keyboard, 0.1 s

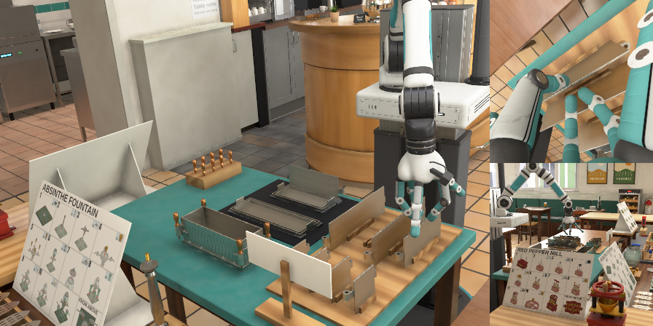R 349 553 1005, 6 100 -5, -72 8 69, 19, tips 0 -18 147, 110 -35 132, 11 14 147, -11 14 147, -112 -36 130. Base. Camera 1497, -3 37 93, 100 9 0

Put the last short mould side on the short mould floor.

> f7 x9
